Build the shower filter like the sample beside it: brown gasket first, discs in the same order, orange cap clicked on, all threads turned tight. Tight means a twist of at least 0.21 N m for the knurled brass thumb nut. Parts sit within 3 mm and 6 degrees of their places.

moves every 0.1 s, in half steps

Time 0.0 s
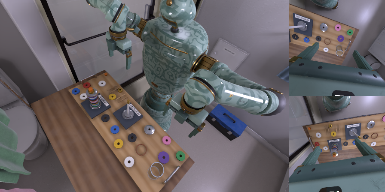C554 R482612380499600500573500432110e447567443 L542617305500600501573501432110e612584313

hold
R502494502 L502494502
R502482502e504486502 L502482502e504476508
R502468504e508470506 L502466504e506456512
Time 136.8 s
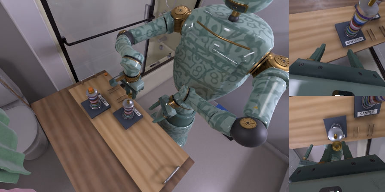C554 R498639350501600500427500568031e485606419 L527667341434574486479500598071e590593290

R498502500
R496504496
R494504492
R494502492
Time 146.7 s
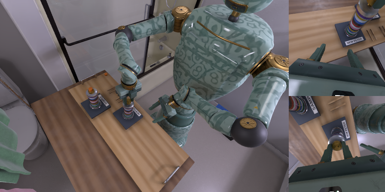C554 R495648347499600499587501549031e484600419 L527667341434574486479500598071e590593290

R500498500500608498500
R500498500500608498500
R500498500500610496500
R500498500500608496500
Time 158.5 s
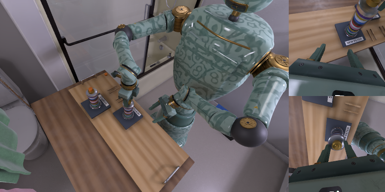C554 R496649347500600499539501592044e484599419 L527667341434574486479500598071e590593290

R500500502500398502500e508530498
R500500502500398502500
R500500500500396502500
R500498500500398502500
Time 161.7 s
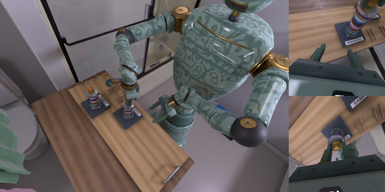C554 R496649347499600499479501598031e485603419 L527667341434574486479500598071e590593290

R504498500500604498500
R506498500498604498500
R506498500498604498500
R506498500500604498500
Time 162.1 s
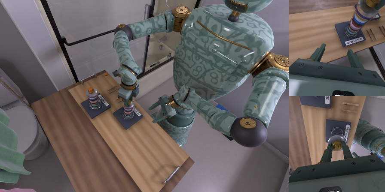C554 R495649347499600499555501584031e483597419 L527667341434574486479500598071e590593290

R506498500500604498500
R506498500500604496500
R506498500500604496500e498484500
R506498500500604496500
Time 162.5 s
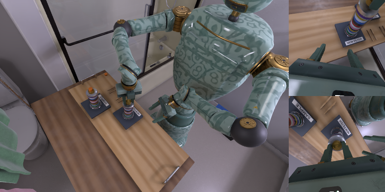C554 R495649347499600499598501520031e482593419 L527667341434574486479500598071e590593290

R506498500500604498500
R506498500500604498500
R506498500498604496500
R506498500498604496500
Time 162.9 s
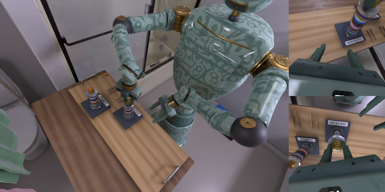C554 R495649347499600499584500445031e482588419 L527667341434574486479500598071e590593290

R506498500500604496500
R506498500500604496500
R506498500500604498500
R506498500500604498500
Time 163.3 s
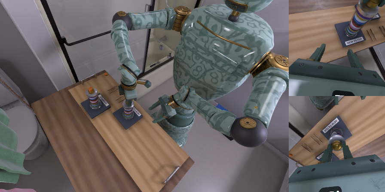C554 R495649347499600499520500402031e482582418 L527667341434574486479500598071e590593290

R506498500500604498500
R506498500500604498500
R506498500500598498500
R506498500500560498500e500494500
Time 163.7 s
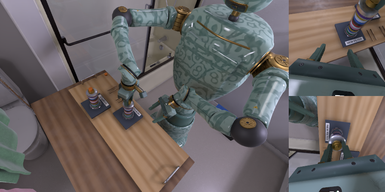C554 R495649347499600499447499415031e482577417 L527667341434574486479500598071e590593290

hold
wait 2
R502498500500500500500
hold
hold
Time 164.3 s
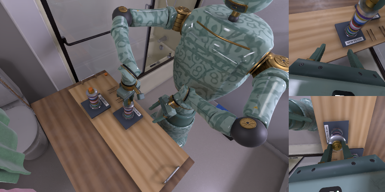C554 R495649347499600500439499421031e482577417 L527667341434574486479500598071e590593290

hold
R502498502500500500514
hold
hold
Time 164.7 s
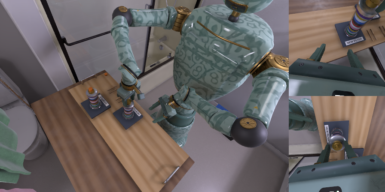C554 R496649347499600500439499421045e482577417 L528667341434574486479500598071e590593290

hold
R500500500500498500500
R502500500498466500500
R504498500498424500500
R504500500500402500500
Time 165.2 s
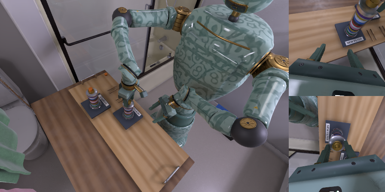C554 R496649347500600499464499407045e482579418 L528667341434574486479500598071e590593290

R502500500500396502500
R500500500500396502500
R500498500500396502500
R500498500500396502500
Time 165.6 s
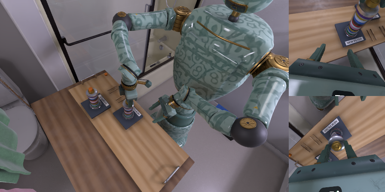C554 R496649347500600499541499409045e482584418 L527667341434574486479500598071e590593290

R502500502500398502500
R500500502500396502500
R500500500500396502500
R500500500500398502500
